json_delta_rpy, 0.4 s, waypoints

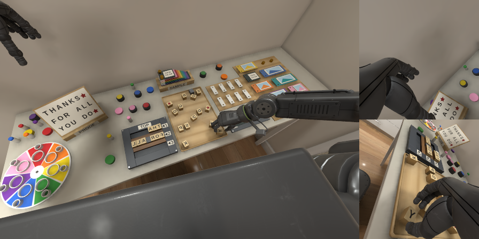R 319 -245 45, 0 0 -100, 29 96 0, 32, tips 12 17 104, 20 62 105, 5 62 105, -8 34 55, -18 32 50. L 482 259 393, 0 0 -100, -100 0 0, 81, tips 13 10 103, 18 -89 104, 3 -90 105, -11 -90 102, -24 -88 86. Base. Head -13 61. Camera 116 -14 590, 47 -10 -88, -22 -98 0

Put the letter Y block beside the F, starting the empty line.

{"right": {"position": {"x": 0.3, "y": 0.5, "z": -11.4}, "grip": 0.39, "thumb": {"thumb_x": 0.1, "thumb_y": 0.5, "thumb_z": 0.0}, "index": {"index_x": 0.0, "index_y": 0.1, "index_z": 0.0}, "middle": {"middle_x": 0.0, "middle_y": -0.7, "middle_z": -0.1}, "ring": {"ring_x": 0.0, "ring_y": 0.0, "ring_z": -0.4}, "little": {"little_x": 0.5, "little_y": -0.1, "little_z": -0.1}}, "left": {"position": {"x": 0.1, "y": -0.1, "z": -0.1}}}
